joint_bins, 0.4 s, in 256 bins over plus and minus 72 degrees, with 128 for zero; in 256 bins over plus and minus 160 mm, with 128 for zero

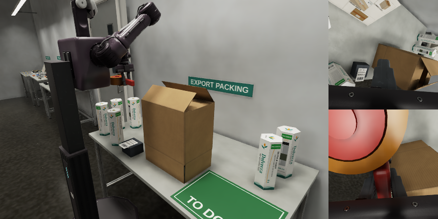R joints 132 17 -102 135 -70 35 -53, 268 -61 497, -3 -17 -99, 98 -18 0, 22. L joints 93 72 -75 107 -71 27 -30, 503 216 559, 21 -60 -77, 18 -75 64, 0. Torso joints 946. Base. Camera -417 -1128 725, 65 69 -32, 72 -69 -3

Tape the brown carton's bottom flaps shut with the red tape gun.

128 127 128 128 128 128 128 0 128 128 128 128 128 128 128 0 128 108 138 106
